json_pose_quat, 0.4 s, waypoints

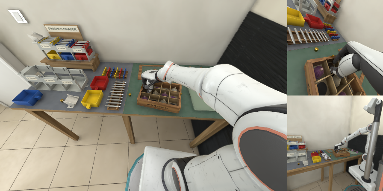R 526 225 64, 7 5 -100, 77 64 9, 4, tips 21 48 177, 23 85 178, 9 61 104, -14 57 93, -31 56 83. Base. Camera 16 169 614, 63 10 -77, 16 -99 0
{"arm": {"position": [0.526, 0.225, 0.064], "rotation": [0.021, 0.424, 0.905, 0.038], "gripper": 0.004, "thumb": [0.021, 0.048, 0.177], "index": [0.023, 0.085, 0.178], "middle": [0.009, 0.061, 0.104], "ring": [-0.014, 0.057, 0.093], "little": [-0.031, 0.056, 0.083]}, "base": [0.000, 0.000, 0.000]}

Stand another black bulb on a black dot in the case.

{"arm": {"position": [0.530, 0.214, 0.103], "rotation": [0.017, 0.424, 0.904, 0.039], "thumb": [0.021, 0.047, 0.177], "index": [0.022, 0.085, 0.178], "little": [-0.030, 0.056, 0.084]}}
